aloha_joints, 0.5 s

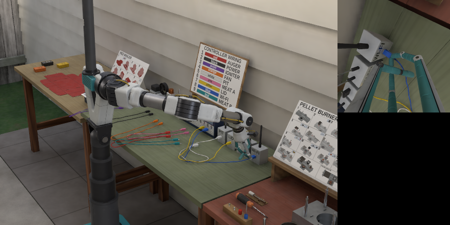R joints 98 67 -121 79 -86 43 7, 635 -460 44, 41 2 -91, -91 -6 -41, 34, tips 0 54 154, 6 -6 196, -5 -6 196. Torso joints 414. Base. Camera -908 -2318 1330, 46 80 -40, 87 -50 0
[1.716, 1.173, -2.112, 1.372, -1.494, 0.758, 0.129, 0.19, 0.000, 0.054, 0.154, 0.006, -0.006, 0.196, -0.005, -0.006, 0.196, 0.414, 0.000, 0.000, 0.000]

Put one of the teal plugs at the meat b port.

[1.716, 1.170, -2.108, 1.367, -1.494, 0.747, 0.128, 0.29, 0.000, 0.053, 0.155, 0.018, 0.007, 0.199, -0.019, 0.007, 0.199, 0.414, 0.000, 0.000, 0.000]
